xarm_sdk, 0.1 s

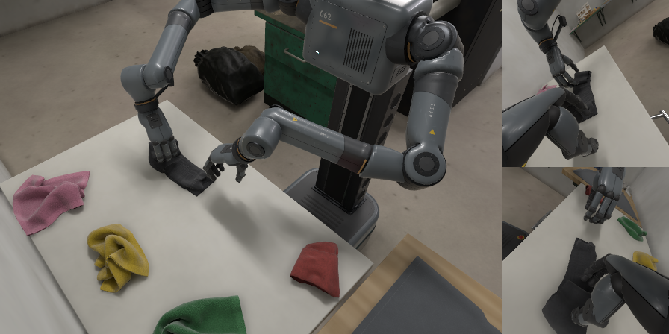R 568 -280 181, -7 -23 -97, 26 93 -24, 53, tips 16 12 124, 27 81 125, 6 82 124, -16 82 121. L 520 -48 202, 0 -1 -100, -28 96 -1, 43, tips 17 -17 124, 26 -76 125, 6 -77 125, -15 -77 121. Base. Camera 941 459 953, -48 -47 -74, -70 71 0
right.set_servo_cartesian([567.8, -280.1, 181.2, -166.2, -0.5, 164.1])
right.set_gripper_position(466)
right.move_thumb(16.4, 12.3, 123.6)
right.move_index(26.7, 81.4, 124.8)
right.move_middle(5.6, 81.5, 124.5)
right.move_ring(-15.7, 81.6, 121.1)
left.set_servo_cartesian([519.8, -47.7, 202.2, -179.5, 0.0, -164.0])
left.set_gripper_position(382)
left.move_thumb(16.6, -16.8, 123.6)
left.move_index(26.2, -76.4, 124.7)
left.move_middle(5.6, -76.6, 124.7)
left.move_ring(-15.2, -76.7, 121.5)
base.move(0.0, 0.0, 0.0)

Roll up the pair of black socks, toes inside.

right.set_servo_cartesian([566.5, -286.4, 192.2, -172.8, -0.4, 164.2])
right.set_gripper_position(503)
right.move_thumb(16.4, 10.6, 123.6)
right.move_index(26.7, 83.6, 124.8)
right.move_middle(5.6, 83.4, 124.5)
right.move_ring(-15.7, 83.7, 121.1)
left.set_servo_cartesian([519.7, -47.7, 202.2, -179.6, 0.0, -164.0])
left.set_gripper_position(381)
left.move_thumb(16.7, -16.6, 123.6)
left.move_index(26.1, -76.6, 124.7)
left.move_middle(5.6, -76.7, 124.7)
left.move_ring(-15.1, -76.9, 121.5)
